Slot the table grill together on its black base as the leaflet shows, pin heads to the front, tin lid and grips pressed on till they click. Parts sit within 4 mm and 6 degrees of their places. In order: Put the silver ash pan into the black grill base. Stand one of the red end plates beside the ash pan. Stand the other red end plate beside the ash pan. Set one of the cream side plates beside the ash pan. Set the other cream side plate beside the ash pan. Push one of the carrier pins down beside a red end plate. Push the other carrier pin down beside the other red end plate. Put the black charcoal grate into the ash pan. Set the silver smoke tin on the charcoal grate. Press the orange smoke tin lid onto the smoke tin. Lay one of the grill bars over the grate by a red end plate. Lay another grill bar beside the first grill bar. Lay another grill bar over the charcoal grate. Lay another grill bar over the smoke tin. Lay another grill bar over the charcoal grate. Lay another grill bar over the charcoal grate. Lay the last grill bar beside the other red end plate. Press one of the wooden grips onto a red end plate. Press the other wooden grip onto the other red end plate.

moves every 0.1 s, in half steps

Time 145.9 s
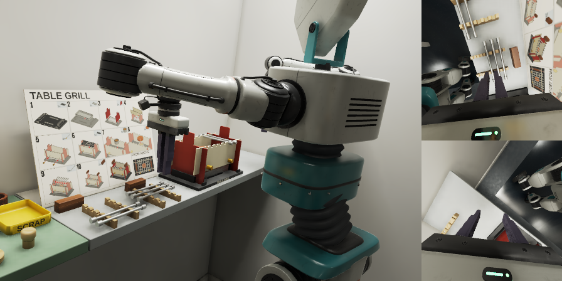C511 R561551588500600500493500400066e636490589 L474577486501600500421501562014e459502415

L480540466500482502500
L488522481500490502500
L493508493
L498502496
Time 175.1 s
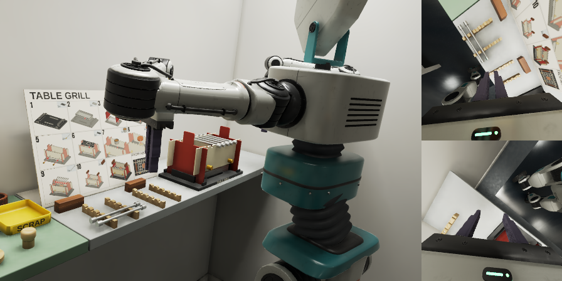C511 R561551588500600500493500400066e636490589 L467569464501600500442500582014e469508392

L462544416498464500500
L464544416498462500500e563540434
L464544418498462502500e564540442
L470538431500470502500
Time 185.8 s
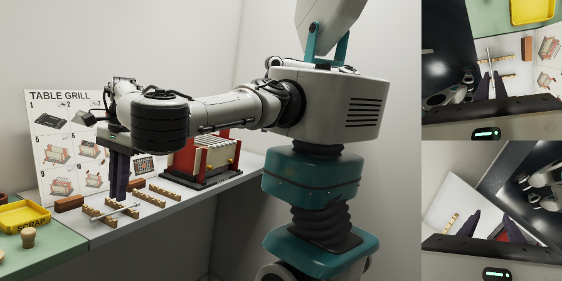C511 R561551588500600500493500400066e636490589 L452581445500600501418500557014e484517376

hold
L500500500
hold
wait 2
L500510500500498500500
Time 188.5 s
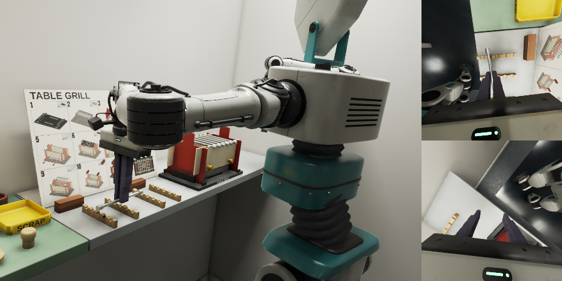C511 R561551588500600501493501400066e636490589 L455582449499600501412499548007e482516378

L533444561500466500500
L538440566500464498500
L538442566500464498500
L536444566500462498500
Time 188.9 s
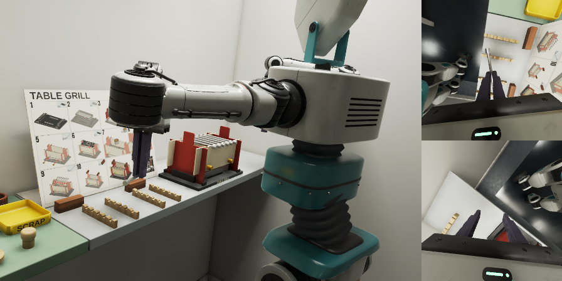C511 R561551588500600501493501400066e636490589 L462569463499600500403499523007e472511388

L536446566502462500500
L538450566502462500500e463458567
L538454568500464498500e466448568
L536456570500464498500e470448574
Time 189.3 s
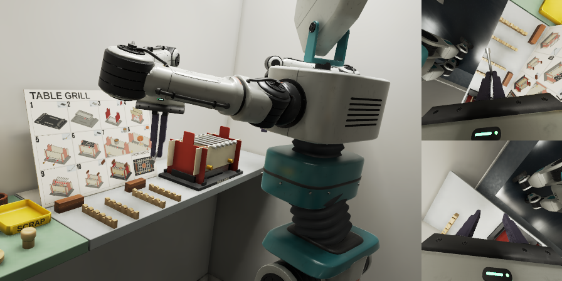C511 R561551588500600501493501400066e636489589 L471558478499600499400499495007e464501402

L538458570502462500500
L543456572502462500500
L543456576502462500500
L545456577502464500500
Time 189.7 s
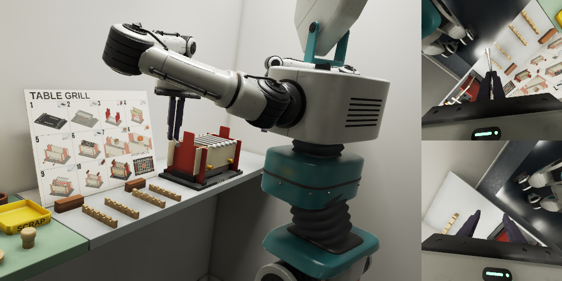C511 R561551588500600501493501400066e636490589 L480549494499600500406499467007e459491420

L545458577502464498500
L543466578502464498500e510452585
L539474576500464500500
L537484574502462500500
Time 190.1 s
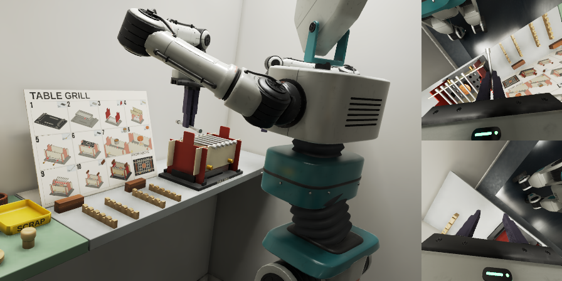C511 R561551588500600501493501400066e636489589 L489542511499600499418499442007e461480440

L532496571502462500500
L524512568502464500500
L520526564502466500500
L510544555502468500500e512504549
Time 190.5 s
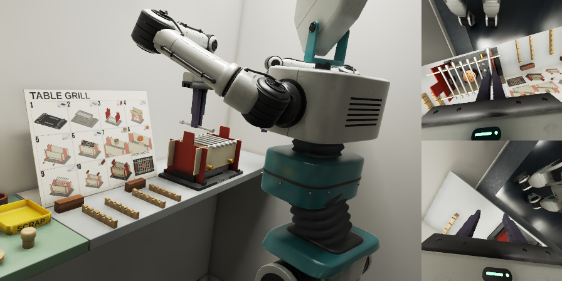C511 R561551588500600501493501400066e636489589 L494545526500600500437500422007e465478455

L499556544502474500500e506512538
L493552525502484500500e501518522
L491538509e495516505
L494520503e496508500
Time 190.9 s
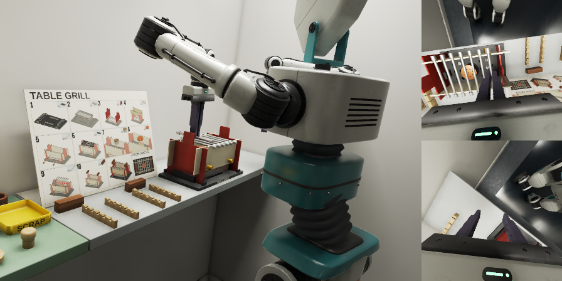C511 R561551588500600501493501400066e636490589 L493555531500600500445500416007e465481461

L496508500500500500500
hold
L500500500
hold
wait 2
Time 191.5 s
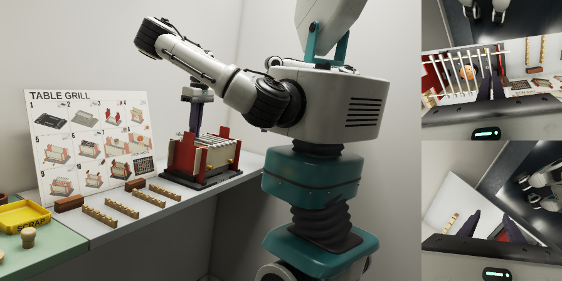C511 R561551588500600500493501400066e636490589 L493556531500600500446500416007e465481461

L502506500
L502514498
L502518498500502500500
L500516500
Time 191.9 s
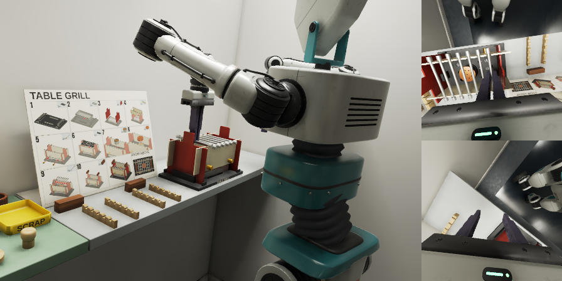C511 R561551588500600500493501400066e636490589 L493559530500600500445500417007e465482461

L500514500
L500512500
L500508500
hold
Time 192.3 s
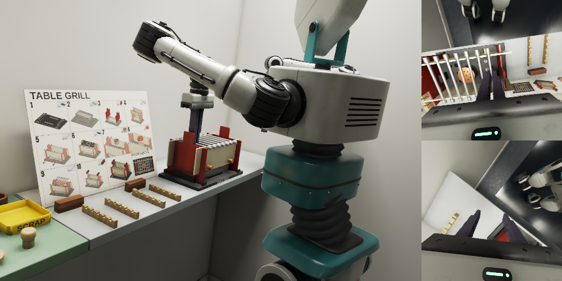C511 R561551588500600501493501400066e636490589 L493561530500600500445500417007e464483462

hold
L500500500500500500510
L500500500500500500507
hold
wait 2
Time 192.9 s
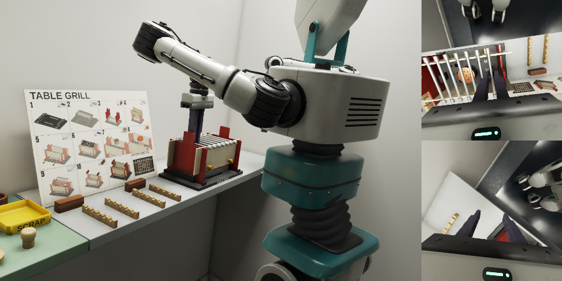C511 R561551588500600500493501400066e636490589 L493561530500600500445500417017e464483462

hold
L500492500
L500476500
L498450498
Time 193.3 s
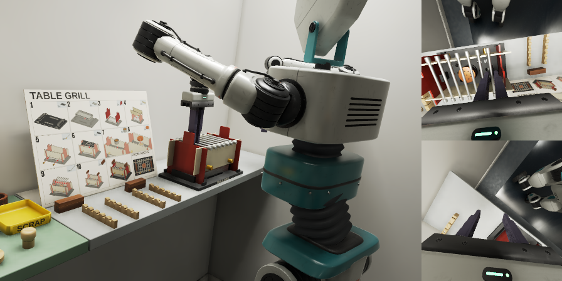C511 R561551588500600500493501400066e636490589 L493559530500600500445500417014e464483461

L495424495500502500500
L488414487500510500500e507466477
L477418476500518500500e504470467
L465438462498524500500
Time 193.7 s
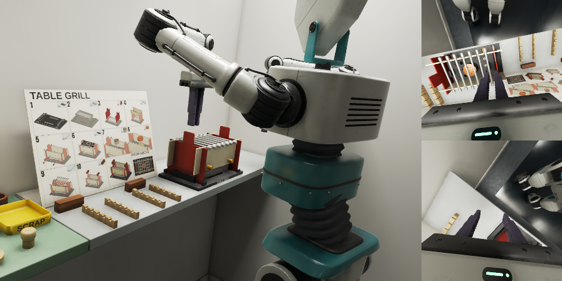C511 R561551588500600500493500400066e636490589 L490542528500600501439501421014e466476456

L456464451498532500500
L447488444500536500500
L442504438500536500500
L440518432498536500522e482528428
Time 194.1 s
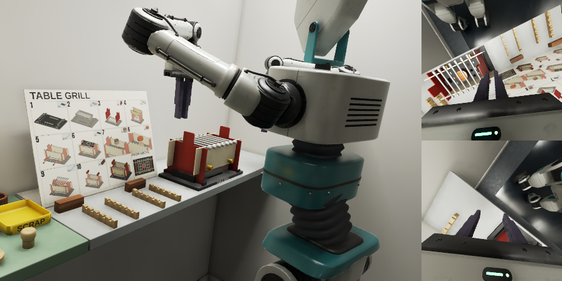C511 R561551588500600500493500400066e636490589 L479537516500600501421501439014e461480443

L435526429498538500500e485532423
L433532425498538500500e489540421
L433538423498536500500e493546422
L435542425498536502500e499544424
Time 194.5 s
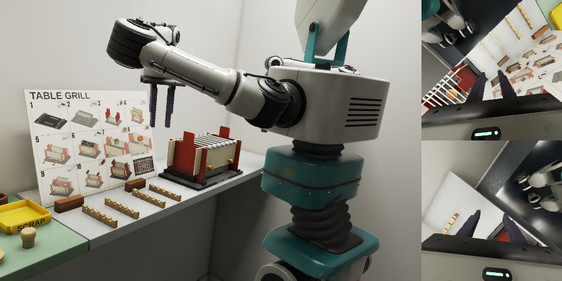C511 R561551588500600500493500400066e636490589 L465544499501600500407501463036e459489425

L437544427500536502500e506540427
L437546429500536500500
L440546431498538500500
L442548434498538502500
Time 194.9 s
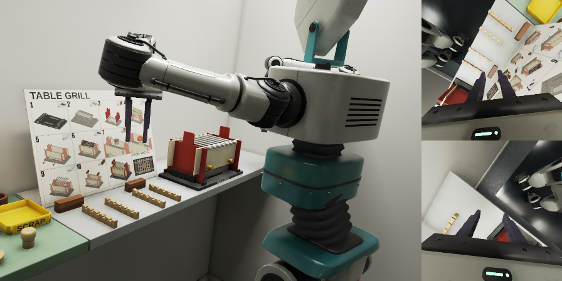C511 R561551588500600500493500400066e636490589 L451554484501600500400501490036e461498410

L442548436500538502500
L440550436500538502500
L440550436498538502500
L440552436498538500500
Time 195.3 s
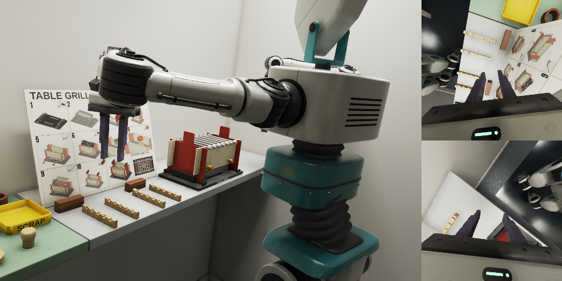C511 R561551588500600500493500400066e636490589 L439565469500600500402500519036e465505399

L439552439500536500500
L439552439500536502500
L441550438500538502500
L450542449500532502500
